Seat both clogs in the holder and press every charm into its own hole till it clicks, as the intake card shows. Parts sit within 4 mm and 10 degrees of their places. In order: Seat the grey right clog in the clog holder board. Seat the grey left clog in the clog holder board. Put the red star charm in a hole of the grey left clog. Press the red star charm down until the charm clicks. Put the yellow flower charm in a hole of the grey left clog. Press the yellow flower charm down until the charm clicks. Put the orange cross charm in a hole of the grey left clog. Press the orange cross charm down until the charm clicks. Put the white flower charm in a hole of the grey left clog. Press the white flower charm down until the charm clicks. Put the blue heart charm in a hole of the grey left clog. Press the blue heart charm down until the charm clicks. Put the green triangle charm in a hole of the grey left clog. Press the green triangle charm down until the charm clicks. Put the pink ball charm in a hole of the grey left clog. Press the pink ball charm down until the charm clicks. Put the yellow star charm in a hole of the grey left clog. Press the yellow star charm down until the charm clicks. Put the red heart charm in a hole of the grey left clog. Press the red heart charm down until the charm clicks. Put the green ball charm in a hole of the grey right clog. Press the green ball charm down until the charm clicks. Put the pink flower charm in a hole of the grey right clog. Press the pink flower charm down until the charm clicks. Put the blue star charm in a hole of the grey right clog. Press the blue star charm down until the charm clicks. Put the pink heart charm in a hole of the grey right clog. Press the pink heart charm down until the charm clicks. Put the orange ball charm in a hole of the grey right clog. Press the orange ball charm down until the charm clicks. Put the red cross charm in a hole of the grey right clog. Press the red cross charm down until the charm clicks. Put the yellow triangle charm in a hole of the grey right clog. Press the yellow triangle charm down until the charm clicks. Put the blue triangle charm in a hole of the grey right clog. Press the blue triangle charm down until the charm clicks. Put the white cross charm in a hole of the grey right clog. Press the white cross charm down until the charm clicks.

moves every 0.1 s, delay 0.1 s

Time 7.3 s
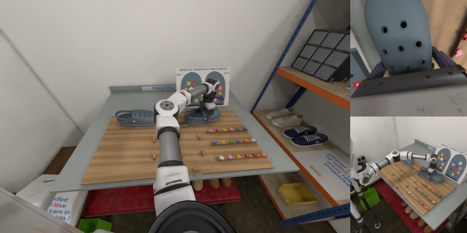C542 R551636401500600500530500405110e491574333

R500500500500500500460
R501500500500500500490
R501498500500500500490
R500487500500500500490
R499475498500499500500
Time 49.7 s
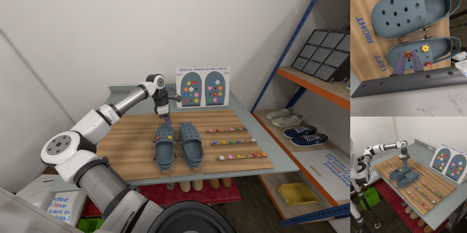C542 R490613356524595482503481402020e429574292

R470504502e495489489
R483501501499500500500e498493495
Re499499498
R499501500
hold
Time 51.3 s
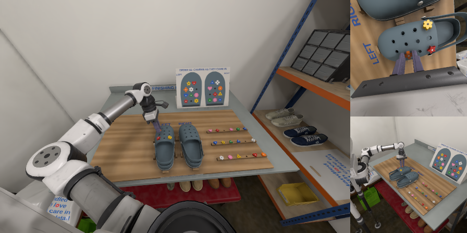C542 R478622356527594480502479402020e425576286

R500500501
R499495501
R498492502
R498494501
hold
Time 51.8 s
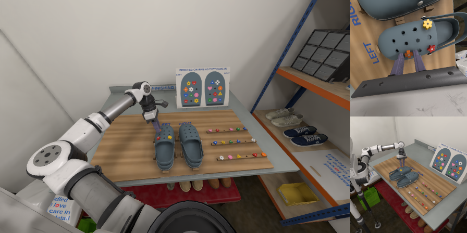C542 R478621356527594480502478402026e425575286

hold
hold
R500500500500500500474
hold
hold
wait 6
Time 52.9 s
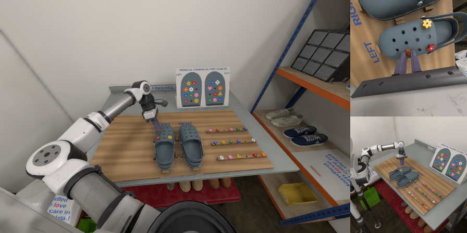C542 R478620356527594480502478402006e425575286

hold
R501502500
R502505498
R503509497
R504512497
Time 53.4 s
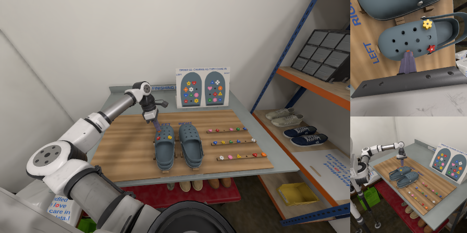C542 R478621356527594480502479402000e425576286

R504515496
hold
R504514497499501501500
hold
hold
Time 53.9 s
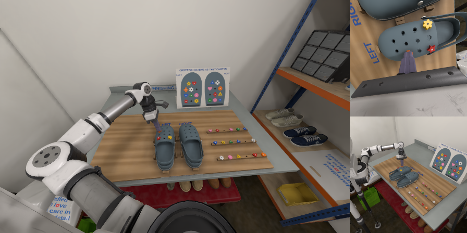C542 R478622356526595481502480402000e425576286

hold
R501503499
R501494500499500500510
R513488496500500501507
R529485488502499502509
R542487483503499503500
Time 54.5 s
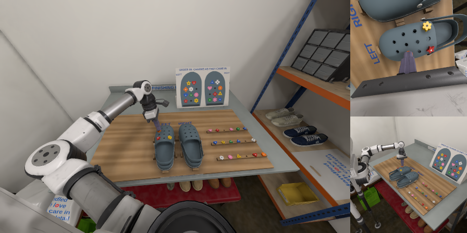C542 R480619355526595480502479402000e426574286

R548488481503500504508
R550487481503500504500
R550487480503499504511e512479513
R549487480503499504500
R549487480503500503504
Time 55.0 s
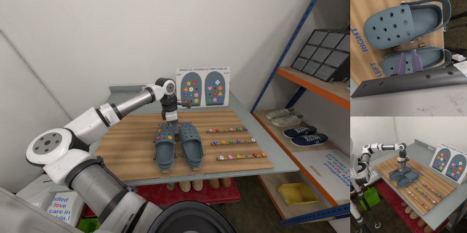C542 R504612345519597486504485401017e429566291

R550487480503500503500
R550488480503499503505
R550490480503499504500
R549494480503500504504
R550501481503500503500e535496532
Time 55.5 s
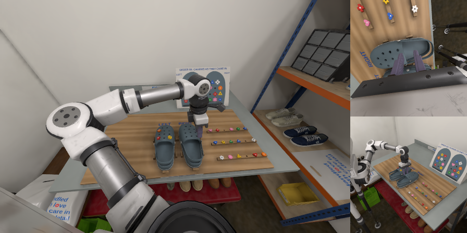C542 R530606335512599492506491401026e441554302

R548511481503499503500e537504534
R543525483503499503500e537502530
R535535486503500504500
R525542489503500504500
R517542493502500503500
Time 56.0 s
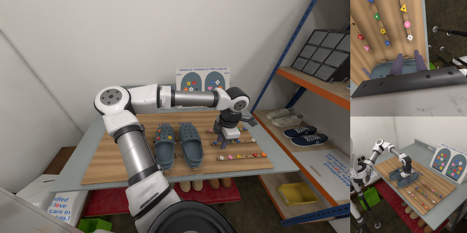C542 R553615325505600497507497400030e461552317

R510534496502500502500
R505522498
R501511499
hold
hold
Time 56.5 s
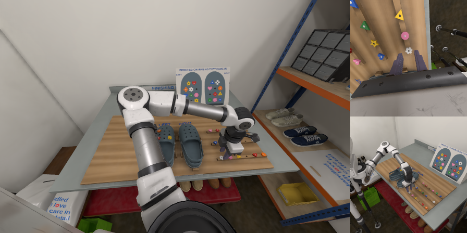C542 R558630323501600500508500400030e469556323

hold
hold
R500510500
R500520500500500501500
R500520500
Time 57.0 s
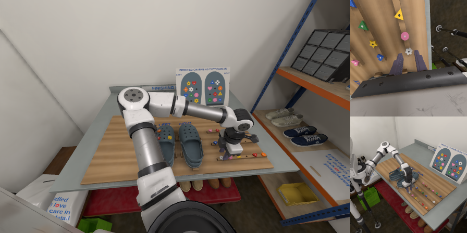C542 R558632323501600500508500400030e469556323

R500512500
R499505500
hold
hold
R500500500500500500470
hold
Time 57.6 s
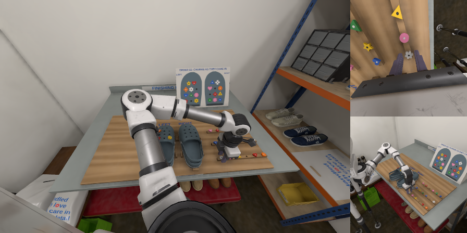C542 R558637323500600500508500400030e470559324

hold
hold
hold
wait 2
R500495500
R499487501
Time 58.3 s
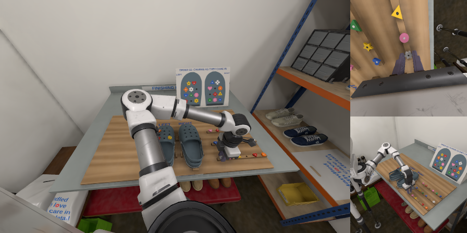C542 R558637323500600500508500400020e470559324

R492476504499500500500
R482467508498499500500
R473462512496499500500
R468460515496500500500
R464463517496500500500
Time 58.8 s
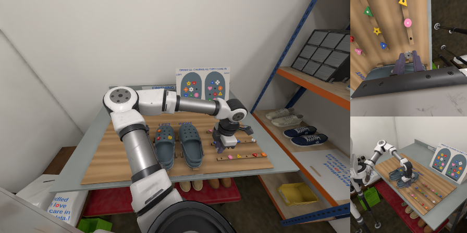C542 R550622327501600496508496400020e462554319

R460468519496500500500
R456475521495500500500
R454481522495500500500
R452488523496500500500
R451494523496500500500
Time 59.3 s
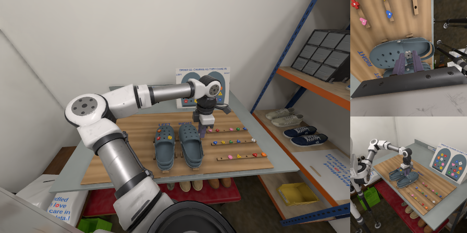C542 R528607337502599489508488401020e447553307

R450500524496500500500
R450505524496500501500
R450510523496500501500
R452513522496500500500
R454513522497500500500
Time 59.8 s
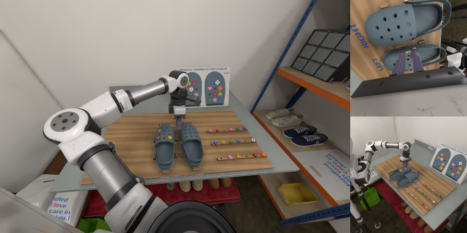C542 R502609350502598481508481402020e437558299

R459512520497501500500e495504495
R469509514e499494496
R479505509499500501500e501491497
R490502505
hold
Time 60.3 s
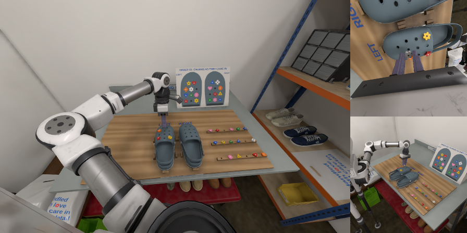C542 R485613358502597477507477403020e435559296

hold
hold
hold
R501509497
R502518495
R502520495499501499500
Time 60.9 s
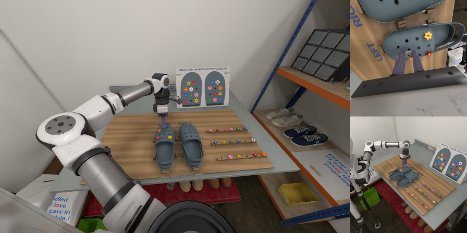C542 R485616357502597477507477403020e434559296

R501515496
R500508498500500500500
R500505500500499500510
R500502501500500500507
hold
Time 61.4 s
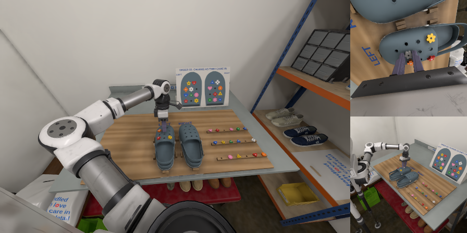C542 R486621356503597476507476403020e433563296

hold
hold
R500499500
R500498500
R500495501
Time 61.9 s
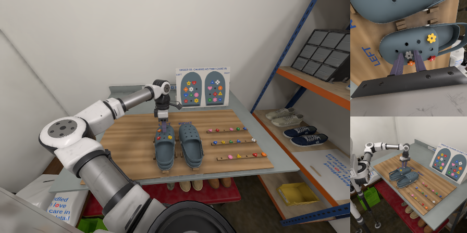C542 R486621356502597476506476403027e433563296

R500493502
R500494502
hold
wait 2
R500500500500500500473
hold
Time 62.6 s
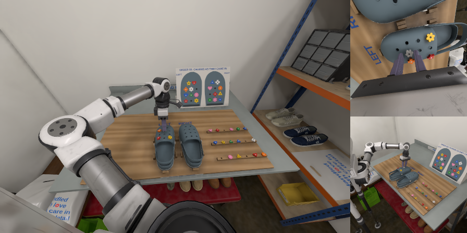C542 R486619357502597476506476403027e434562296

hold
hold
hold
hold
R500502499
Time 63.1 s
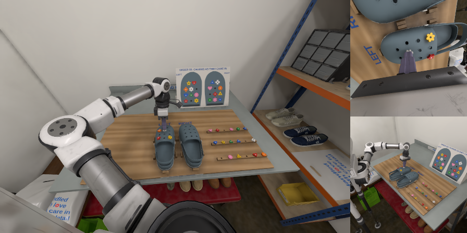C542 R486619357502597476506476403000e434562296

R500506497
R500510496
R501512497
R501515496
hold
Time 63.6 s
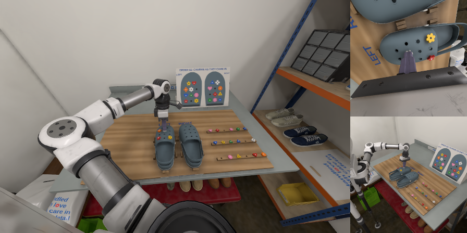C542 R486621357502597477506477403000e433563296

hold
R500503499
R502493501499500500510
R516487500501499500507
R532484496503499500510
R543486493504500501500
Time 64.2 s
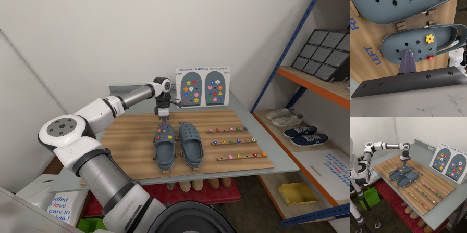C542 R488618356502597477507477403000e434561296

R548487493504500501505
R550486493504500500500
R551485492504500500505
R550485492504500500500
R551486492504500500506
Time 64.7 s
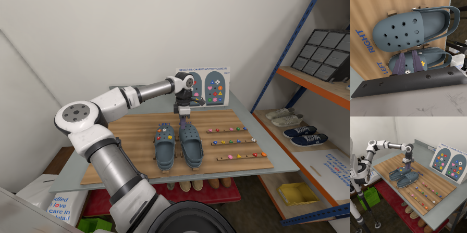C542 R512611352501599484507484402020e443555304

R551489492504500500500
R551493492504500500505e528495521
R551502492504500499500e529501522
R549513493504500499500
R542526494504500500500
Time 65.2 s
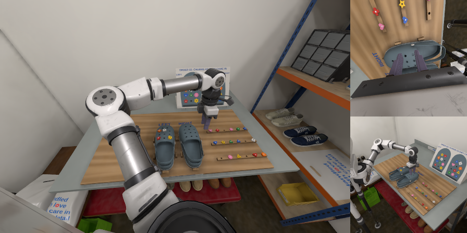C542 R539606348501600491507491401031e457551314

R534535495504500500500
R524541496504500500500
R515540498504500500500
R508531499
R504520499502500500500
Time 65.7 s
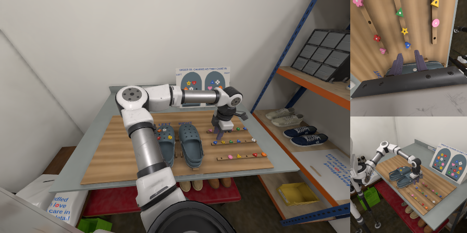C542 R555624346500600498508498400031e469556323

R501510500
hold
hold
hold
hold
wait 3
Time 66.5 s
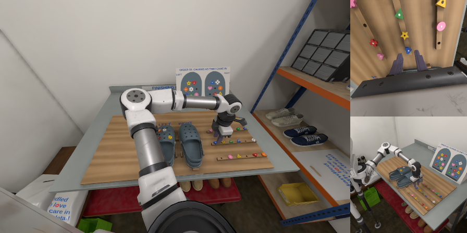C542 R556629346500600500508500400031e470558324

R501510500
R501520500
R501520500
R500512499
R500505499500500499500
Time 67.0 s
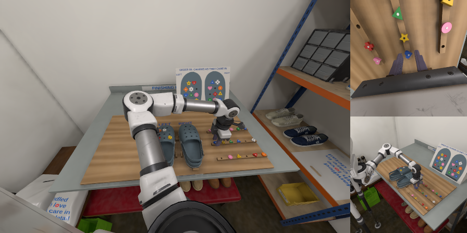C542 R556636345500600500508500400031e470561325

hold
hold
hold
R500500500500500500469
hold
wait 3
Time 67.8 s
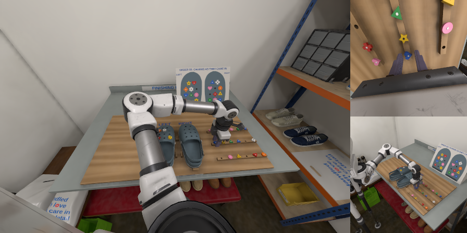C542 R556637345501600500508500400031e470562325

hold
hold
hold
R500496500
R500491500
R496481500
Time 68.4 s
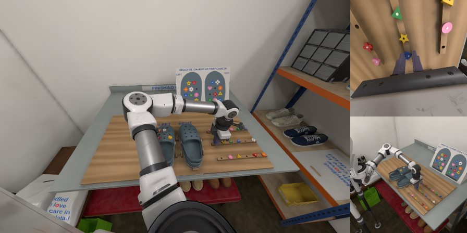C542 R556636345501600500508500400018e470561325

R489469501499500498500
R480461501498500496500
R472457501497501495500
R465459501497501495500
R459464502497500495500
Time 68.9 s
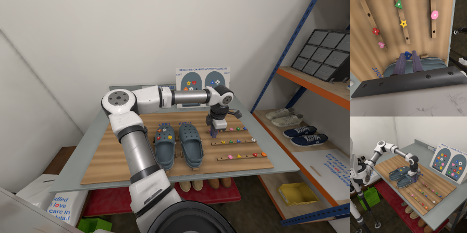C542 R547618346507600497507497400018e460556318

R453472502497500495500
R449480503497501495500
R447489503497501495500
R446497503497500495500
R445503502498500496500
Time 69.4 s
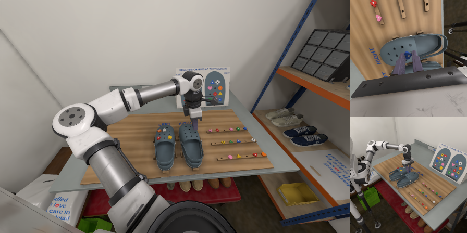C542 R522606347516598493505492400018e440557302

R445507502498501496500
R445509502498501495500
R445510503497500495500
R447510503497500496500
R451509502497501496500
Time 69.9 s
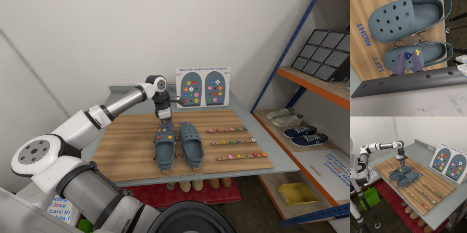C542 R493610348525596489504487401018e426567285

R459507502498501497500
R471505501499500498500
R484503501
R493502500
R499500500500500500500
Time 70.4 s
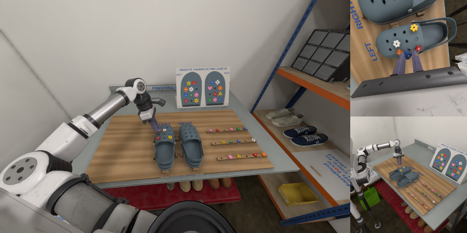C542 R477613349529595486503485401018e421573277

R500500500
hold
hold
R504509498500500499500
R506517497
R506517497501500499500
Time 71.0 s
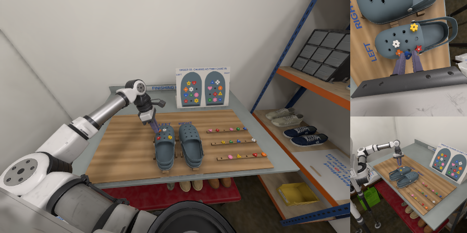C542 R477615349530594486502485401018e421574277

R503511498
R501507499
R500503500500500500510
R500502500500500500507
hold
hold
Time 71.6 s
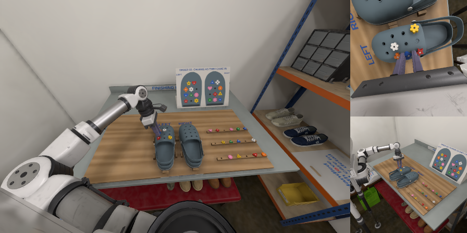C542 R479619348531594487502485401018e421577276

hold
hold
R500501499
R499498500
R498495500
hold
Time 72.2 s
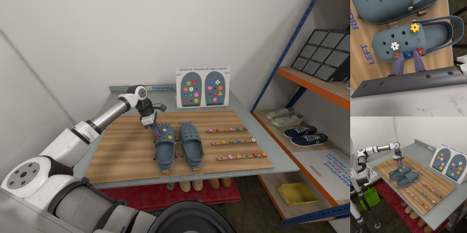C542 R478619348531594487502485401025e421577276

hold
hold
R500499500500500500475
hold
R500500500
hold
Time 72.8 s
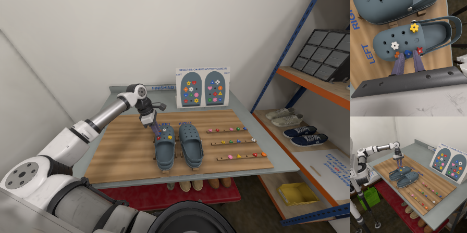C542 R478618348531594487502486401016e421576276

hold
hold
hold
R502503499499500501500
R503507499
R504511498500501501500
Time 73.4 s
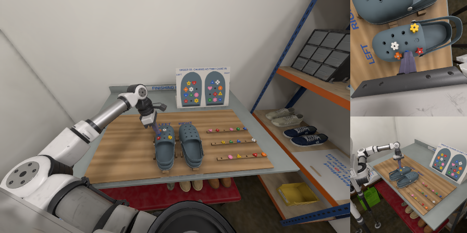C542 R479619348530594486502485401000e421576276

R504513498
R504513498
hold
hold
R500503500
R500493501499500500510
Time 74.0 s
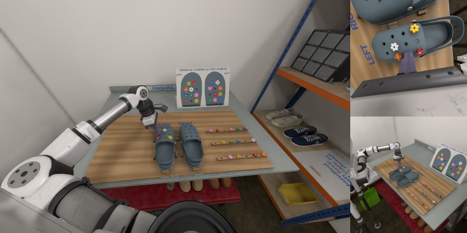C542 R479620348530595487502486401000e421577277

R515488502500500501507
R533487500501500503509
R547490500502500504500
R552490501502499504511
R554489500502499504500
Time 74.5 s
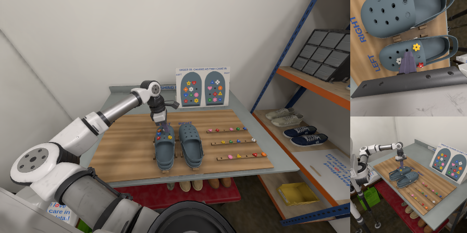C542 R493614348526596488503487401000e424572282

R554489500502500504515
R555490500502500504500
R555490500502499503504
R555490500502499503500
R554489500502500504504
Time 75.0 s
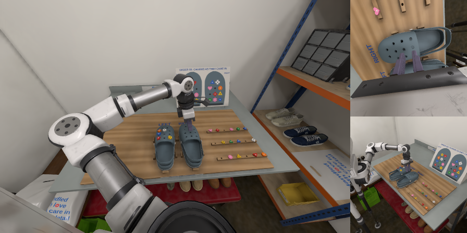C542 R522609348519598492505490401019e436563299

R554489500502500504500
R554490500502499504504
R554493500502499504500
R555496500502500503504
R554505500502500503500e549499527
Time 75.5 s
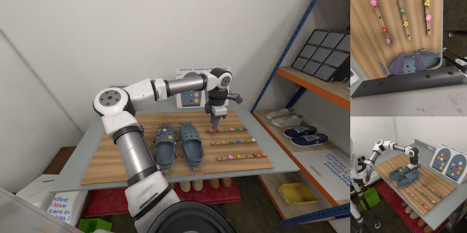C542 R550604348511599495506494400031e458553316

R552514500502500504500e549510527
R546527500502500504500e545515523
R539537500503499504500
R528542501503499503500
R519542500502500503500
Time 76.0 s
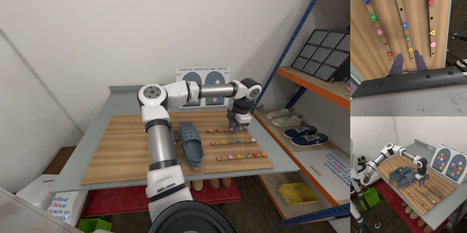C542 R574616348504600498508498400031e482557328

R510534500501500502500
R505523500501500501500
R502511500
hold
hold
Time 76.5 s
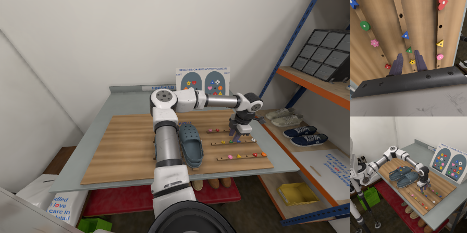C542 R578629348501600500508500400031e490562331

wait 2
R500511500
R500521501
R500520500
R500512500
R500505500
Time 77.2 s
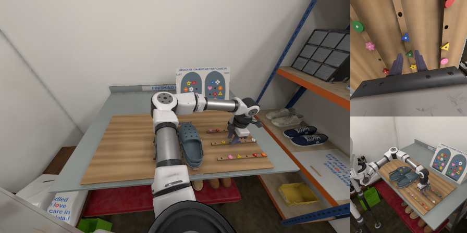C542 R578636348501600500508500400031e490565332

hold
hold
R500500500500500500469
hold
hold
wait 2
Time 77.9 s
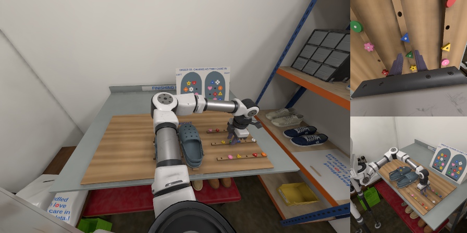C542 R578637348501600500508500400024e490566332

hold
R500499500
R500494500
R498488500
R486483500499500500500
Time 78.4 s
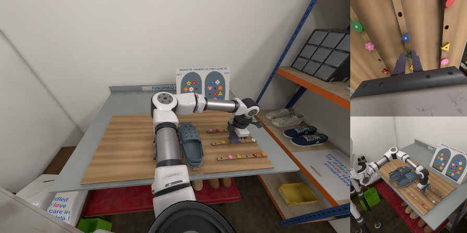C542 R578635348501600500508500400017e490565332

R472479501498500500500
R461476501497500500500
R456473501497500500500
R454474501497500500500
R454475501497500500500
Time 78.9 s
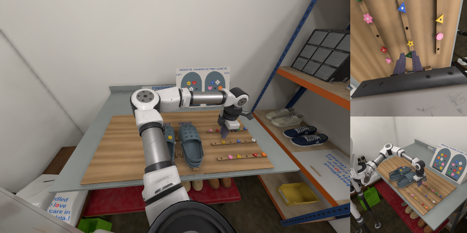C542 R561623349502600497508496400017e476560327

R453477501497500501500
R451480501497500501500
R450483501497500500500
R449485501496500500500
R449488501
